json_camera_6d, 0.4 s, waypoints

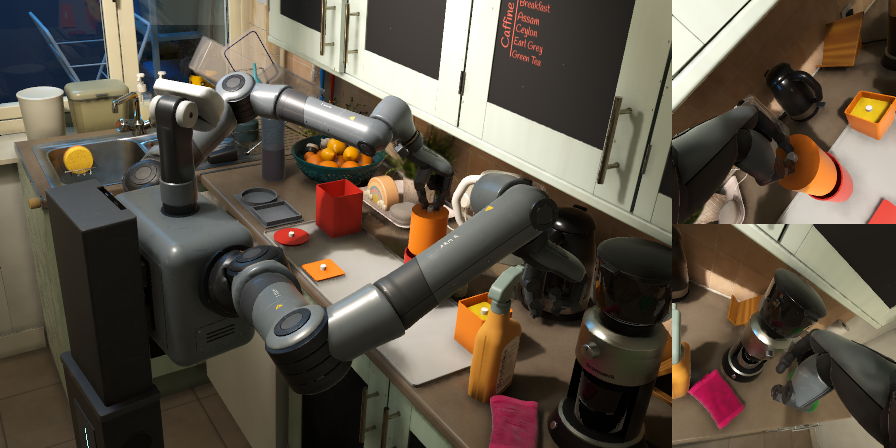R 330 133 1118, -4 89 45, 100 1 5, 8, tips 17 29 123, 25 63 125, 6 44 75, -13 41 66. L 212 -47 1587, -4 89 45, -98 4 -17, 1, tips 15 -32 123, 24 -56 125, 6 -45 63, -14 -42 57. Base. Camera 1826, 4 -89 -45
{"right": {"position": [0.330, 0.133, 1.118], "rotation": [-0.041, -0.455, 0.890, 0.998, 0.013, 0.053], "gripper": 0.008, "thumb": [0.017, 0.029, 0.123], "index": [0.025, 0.063, 0.125], "middle": [0.006, 0.044, 0.075], "ring": [-0.013, 0.041, 0.066]}, "left": {"position": [0.212, -0.047, 1.587], "rotation": [0.170, 0.450, -0.877, -0.985, 0.044, -0.168], "gripper": 0.001, "thumb": [0.015, -0.032, 0.123], "index": [0.024, -0.056, 0.125], "middle": [0.006, -0.045, 0.063], "ring": [-0.014, -0.042, 0.057]}, "base": [0.000, 0.000, 0.000]}

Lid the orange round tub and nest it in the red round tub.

{"right": {"position": [0.330, 0.133, 1.118], "rotation": [-0.041, -0.455, 0.889, 0.999, 0.013, 0.053], "gripper": 0.008, "thumb": [0.017, 0.029, 0.123], "index": [0.025, 0.063, 0.125], "middle": [0.006, 0.044, 0.074], "ring": [-0.013, 0.041, 0.066]}, "left": {"position": [0.210, 0.009, 1.612], "rotation": [0.170, 0.450, -0.877, -0.985, 0.044, -0.168], "gripper": 0.000, "thumb": [0.020, -0.045, 0.119], "index": [0.023, -0.043, 0.120], "middle": [0.006, -0.045, 0.064], "ring": [-0.013, -0.042, 0.057]}, "base": [0.000, 0.000, 0.000]}
